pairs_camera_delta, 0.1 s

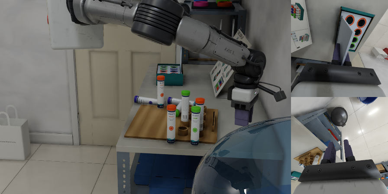R 285 65 1173, 1 94 34, -48 30 -82, 26. L 191 -288 2152, 1 95 31, -100 -1 6, 3. Base. Camera 1528, 0 -94 -34

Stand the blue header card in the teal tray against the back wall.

R: position x=+0 y=+0 z=+0 | L: position x=+1 y=-4 z=+7 rotation rx=-2.5 ry=-0.1 rz=+0.2 grip=+1
